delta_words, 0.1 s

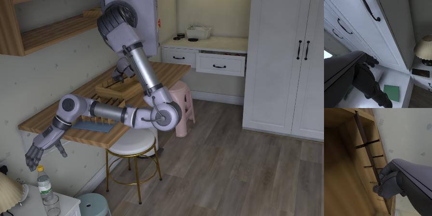R -312 823 2110, 28 81 52, -90 2 44, 0, tips 15 39 124, 21 56 125, 5 54 125, -11 40 60, -27 36 55. L -431 658 971, -7 100 2, 87 5 50, 96, tips 15 12 123, 26 -105 124, 5 -106 125, -16 -106 122, -40 -102 103. Base. Camera 1757, -2 44 90, 100 4 0

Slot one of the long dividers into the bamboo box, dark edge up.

R down 1 tipaway 0 open 1t500500500i500501500m500501500r500500501l500499500 L right 0 B500500500
